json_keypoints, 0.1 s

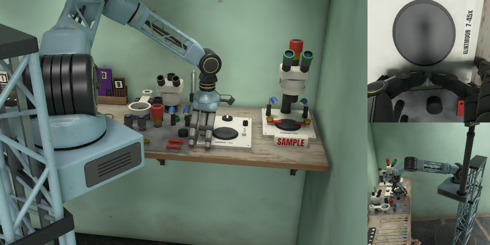R 716 208 16, -1 0 -100, -86 -51 0, 11, tips 0 -20 157, 30 100 174, 0 14 160, -30 100 174. Base. Camera -305 -753 717, 62 66 -43, 73 -69 -1
{"arm": {"points": [716.4, 206.9, 136.5, 728.9, 215.3, 16.4, 702.3, 199.7, 16.5], "thumb": [0.0, -19.8, 157.1], "index": [30.3, 99.6, 174.1], "middle": [0.0, 14.3, 159.5], "ring": [-30.3, 100.4, 174.1]}, "base": [0.0, 0.0, 0.000]}

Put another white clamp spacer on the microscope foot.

{"arm": {"points": [716.4, 207.0, 136.6, 728.2, 214.9, 16.6, 703.1, 200.2, 16.7], "thumb": [0.0, -19.8, 156.1], "index": [30.3, 100.2, 173.5], "middle": [0.0, 13.3, 159.5], "ring": [-30.3, 100.3, 174.1]}, "base": [0.2, 0.0, 0.000]}
